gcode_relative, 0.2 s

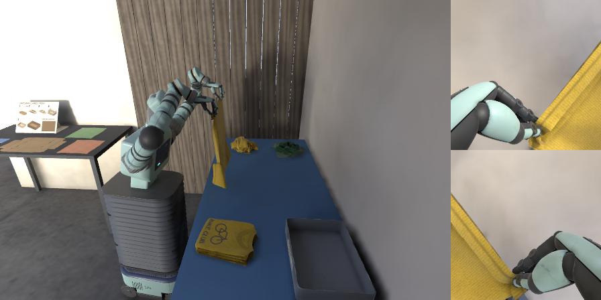R 450 -69 490, 35 11 -93, 89 27 37, 0, tips 11 33 105, 18 41 105, 2 42 106. L 417 249 490, 37 -3 -93, -92 9 -37, 0, tips 13 -31 105, 18 -42 106, 4 -40 105. Base. Camera 745 -1211 848, -19 89 -42, 98 20 -2

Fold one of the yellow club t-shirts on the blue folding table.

T1 G91 G1 X-3.5 Y0.8 Z1.5 A0.3 B-0.5 C0.1 S0.0
T2 G91 G1 X-3.5 Y-0.5 Z1.0
